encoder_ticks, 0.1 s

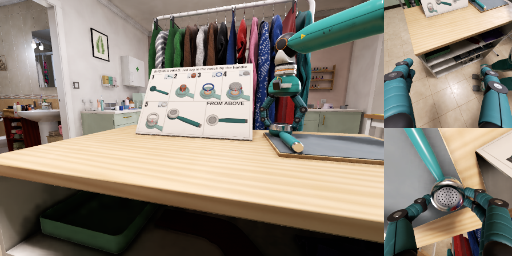R joints -45 96 63 82 -78 86 163, 341 -649 915, 0 0 -100, 100 9 0, 60, tips 0 -40 145, 12 38 146, -12 36 146. L joints 76 70 -10 99 -64 90 -127, 505 188 1088, 10 -75 -66, -100 -7 -6, 126, tips 0 75 145, 12 -74 147, -12 -74 147. Torso joints 399. Base. Head -45 9. Camera 163 -66 984, 70 -70 -16, -71 -71 0
1535,3143,2766,2983,1162,3031,3903,60,0,-40,145,12,38,146,-12,36,146,2907,2841,1937,3170,1322,3068,601,126,0,75,145,12,-74,147,-12,-74,147,399,0,0,2048,1536,2150

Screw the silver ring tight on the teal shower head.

1537,3142,2765,2983,1166,3029,3925,45,0,-8,136,12,12,140,-12,11,140,2908,2841,1937,3169,1322,3069,600,126,0,75,145,12,-74,147,-12,-74,147,399,0,0,2048,1536,2150
